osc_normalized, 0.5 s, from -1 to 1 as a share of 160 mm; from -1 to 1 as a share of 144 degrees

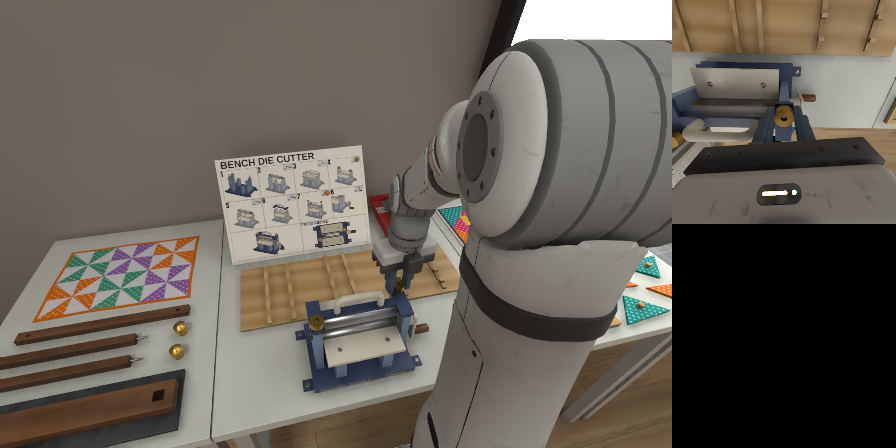R 416 -88 972, 0 0 -100, 12 -99 0, 27. Base. Camera 6 132 1500, 76 -16 -63, -21 -98 0

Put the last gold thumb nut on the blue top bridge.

[-0.004, -0.001, -0.001, -0.002, 0.002, 0.349, 0.24, 0.000, 0.000, 0.000]
